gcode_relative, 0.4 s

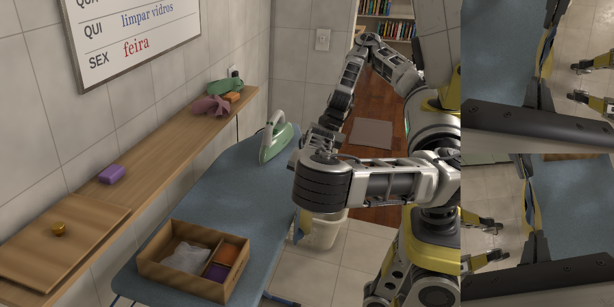R 335 -79 1033, 23 50 -83, 97 -6 24, 2. L 343 40 1045, 18 -45 -87, -97 6 -23, 3. Base. Camera 236 941 1653, 30 -81 -50, -94 -33 -2

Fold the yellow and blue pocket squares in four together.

T1 G91 G1 X24.4 Y-1.5 Z-28.3 A-0.6 B-5.4 C0.2 S3.1
T2 G91 G1 X23.9 Y-1.0 Z-28.3 A-0.4 B-5.3 C0.3 S3.5
